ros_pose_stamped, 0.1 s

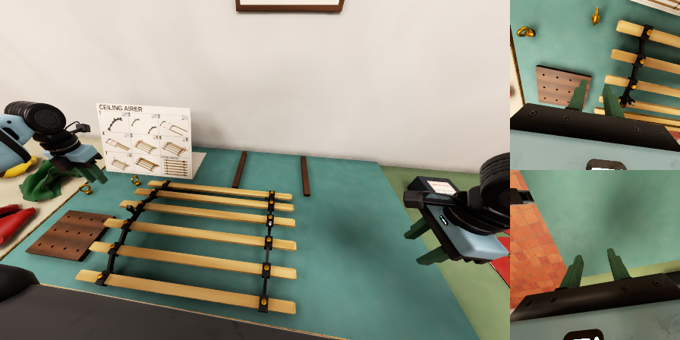R 373 -322 182, 0 0 -100, 100 0 0, 44. L 468 559 168, 1 -1 -100, 0 -100 1, 30. Base. Head 8 44. Camera 173 11 562, 71 10 -69, 14 -99 0
right_pose: {position: {x: 0.3726, y: -0.3222, z: 0.1820}, orientation: {x: -0.708, y: -0.706, z: -0.001, w: 0.002}}
right_gripper: {position: 0.0445}
left_pose: {position: {x: 0.4684, y: 0.5589, z: 0.1680}, orientation: {x: 1.000, y: 0.002, z: 0.003, w: 0.007}}
left_gripper: {position: 0.0301}
base: {forward: 0.0000, left: 0.0000, turn_left: 0.000}
head: {pan: 0.139, tilt: 0.767}

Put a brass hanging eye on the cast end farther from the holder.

left_pose: {position: {x: 0.4685, y: 0.5586, z: 0.1679}, orientation: {x: 1.000, y: 0.002, z: 0.003, w: 0.007}}
base: {forward: 0.0053, left: 0.0012, turn_left: 0.000}
head: {pan: 0.142, tilt: 0.765}
